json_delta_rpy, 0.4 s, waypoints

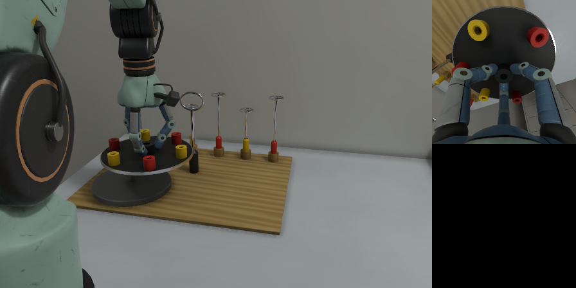R 427 62 113, 1 -1 -100, -53 85 -1, 25, tips 0 -21 145, 17 10 145, -18 10 145. Base. Camera -269 -256 423, 90 22 -38, 24 -97 -1

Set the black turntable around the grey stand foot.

{"arm": {"position": {"x": 8.3, "y": 47.2, "z": -9.3}, "rotation": {"roll": 0.4, "pitch": 0.1, "yaw": 0.0}, "grip": 0.07, "thumb": {"thumb_x": 0.0, "thumb_y": 18.9, "thumb_z": -9.9}, "index": {"index_x": -25.2, "index_y": -15.7, "index_z": -17.0}, "middle": {"middle_x": 26.7, "middle_y": -13.4, "middle_z": -17.0}}, "base": {"forward": -0.1, "left": 0.1, "turn_left": 0.0}}
